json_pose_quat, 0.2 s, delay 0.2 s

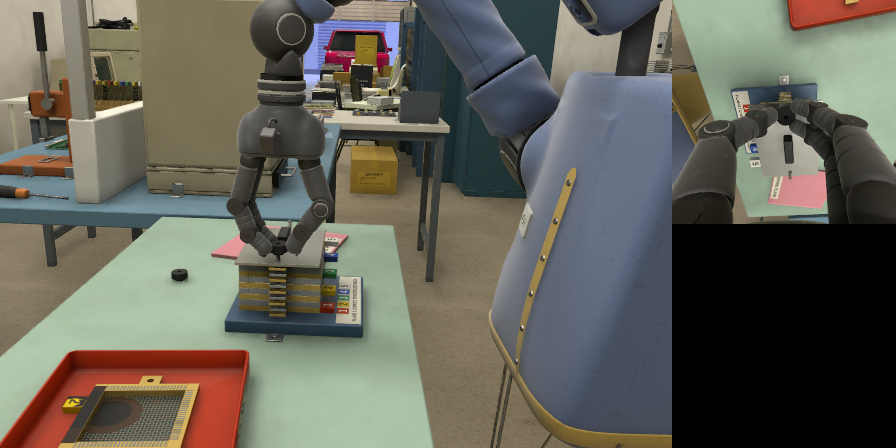R 522 81 131, 1 0 -100, 99 -17 1, 15, tips 0 -19 176, 15 18 178, -15 19 178. Base. Camera 455 829 379, -1 -96 -29, -100 0 3
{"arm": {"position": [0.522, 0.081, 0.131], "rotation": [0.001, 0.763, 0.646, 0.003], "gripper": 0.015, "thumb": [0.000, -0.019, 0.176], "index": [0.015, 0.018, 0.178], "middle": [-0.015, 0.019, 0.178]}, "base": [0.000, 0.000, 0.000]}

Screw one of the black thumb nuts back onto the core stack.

{"arm": {"position": [0.522, 0.080, 0.122], "rotation": [0.000, 0.793, 0.609, 0.002], "gripper": 0.001, "thumb": [0.000, -0.017, 0.176], "index": [0.015, 0.017, 0.177], "middle": [-0.015, 0.016, 0.177]}}
